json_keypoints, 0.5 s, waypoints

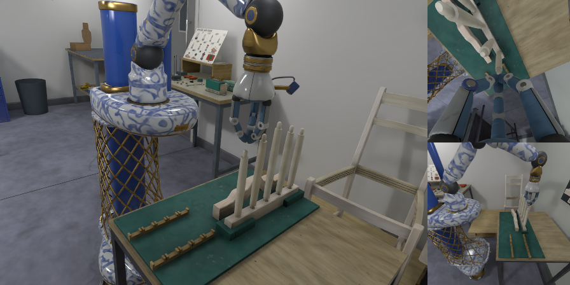R 609 -48 263, 0 -1 -100, 49 -87 1, 0, tips 0 -7 147, 5 2 147, -5 2 147. Base. Camera 991 -510 493, -67 63 -39, 66 75 7
{"arm": {"points": [609.3, -47.3, 382.9, 604.3, -39.4, 262.9, 614.2, -56.8, 263.0], "thumb": [0.0, -7.3, 146.6], "index": [5.3, 2.0, 147.3], "middle": [-5.3, 2.5, 146.6]}, "base": [0.0, 0.0, 0.000]}

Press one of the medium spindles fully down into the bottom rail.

{"arm": {"points": [613.5, 6.8, 391.1, 608.3, 14.8, 271.0, 618.2, -2.6, 271.1], "thumb": [0.0, 2.8, 141.4], "index": [-9.5, -5.0, 138.2], "middle": [8.8, -5.1, 138.0]}, "base": [0.0, -0.2, 0.000]}
